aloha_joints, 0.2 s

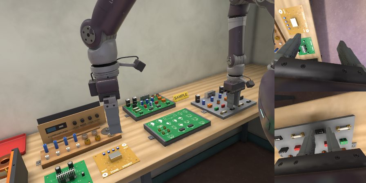R joints 54 41 31 113 -1 -5 -19, 222 -414 30, 0 0 -100, 56 83 0, 31. L joints -1 33 6 95 0 46 37, 493 178 235, 0 0 -100, -59 81 0, 94. Torso joints 759. Base. Camera 205 538 482, 47 -81 -36, -88 -46 -11
[-0.022, 0.576, 0.110, 1.652, 0.003, 0.806, 0.646, 1.00, 0.948, 0.708, 0.537, 1.979, -0.017, -0.079, -0.332, 0.33, 0.759, 0.000, 0.000, 0.000]

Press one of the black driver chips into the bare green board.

[-0.022, 0.576, 0.110, 1.651, 0.003, 0.806, 0.647, 1.00, 0.951, 0.724, 0.535, 1.964, -0.018, -0.078, -0.335, 0.33, 0.759, 0.000, 0.000, 0.000]
